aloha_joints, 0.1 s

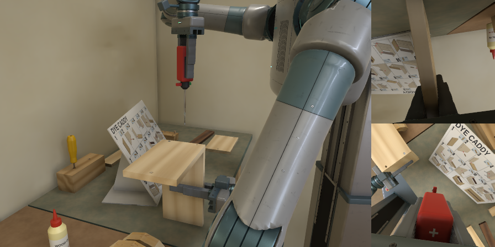R joints 96 30 -76 137 105 -98 77, 388 -99 426, 2 0 -100, 53 -85 1, 42. L joints 31 30 -117 114 -74 -94 105, 405 62 120, 96 -27 0, 27 96 0, 15. Torso joints 865. Base. Camera 318 790 538, 7 -95 -30, -100 -8 0
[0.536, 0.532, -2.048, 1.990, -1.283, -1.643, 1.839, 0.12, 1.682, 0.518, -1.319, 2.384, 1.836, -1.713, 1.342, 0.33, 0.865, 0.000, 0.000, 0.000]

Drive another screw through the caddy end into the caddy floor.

[0.538, 0.533, -2.048, 1.995, -1.277, -1.642, 1.827, 0.00, 1.747, 0.299, -1.332, 2.294, 1.869, -1.674, 1.581, 0.25, 0.865, 0.000, 0.000, 0.000]
